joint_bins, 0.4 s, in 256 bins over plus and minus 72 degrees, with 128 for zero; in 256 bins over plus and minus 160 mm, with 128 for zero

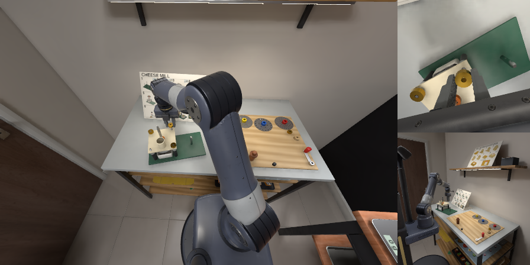R joints -37 42 66 0 71 -144, 487 321 146, 0 0 -100, 1 -100 0, 27. Torso joints 521. Base. Camera 17 157 679, 62 2 -78, 3 -100 0

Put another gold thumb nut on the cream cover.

128 128 129 128 128 128 0 128 128 128 128
